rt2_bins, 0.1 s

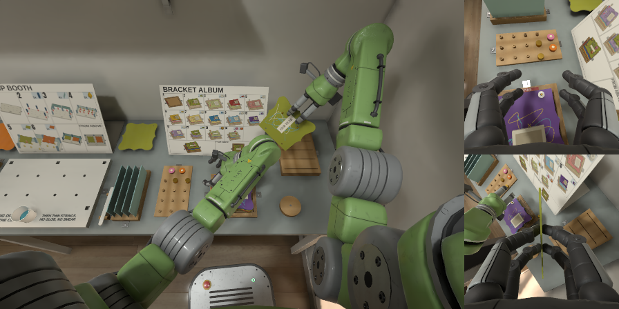R 551 -248 303, 3 43 -90, 73 -63 -27, 0, tips 19 -6 145, 18 6 146, -18 6 146, -18 -6 146. L 469 31 115, 19 62 -76, 97 -25 3, 66, tips 18 41 147, 18 -41 147, -18 -40 147, -18 40 147. Base. Head -5 57. Camera 103 -8 798, 54 -5 -84, -9 -100 0

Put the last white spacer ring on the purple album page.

0 125 135 124 138 135 115 255 128 128 128 128 128 128 128 128 128 128 128 128 128 130 133 111 131 130 58 128 133 128 128 123 128 128 123 128 128 133 128 128 128 128 128 128
